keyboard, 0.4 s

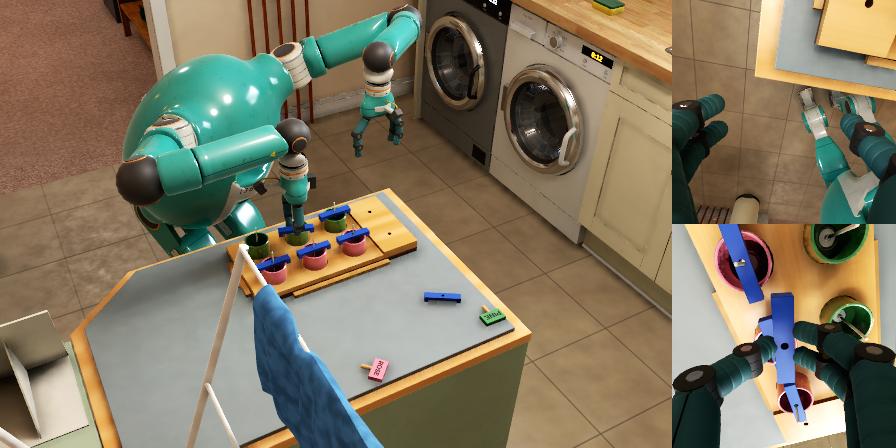R -106 979 1232, -2 100 5, -23 -6 97, 11, tips 0 -14 145, 12 14 146, -12 14 147. L 82 967 1538, 0 100 -1, -83 -1 -56, 91, tips 0 54 146, 12 -54 147, -12 -54 147. Base. Camera 1120, -1 62 78, 100 2 0

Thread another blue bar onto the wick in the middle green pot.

R> d4 f9 w55 q11 x11
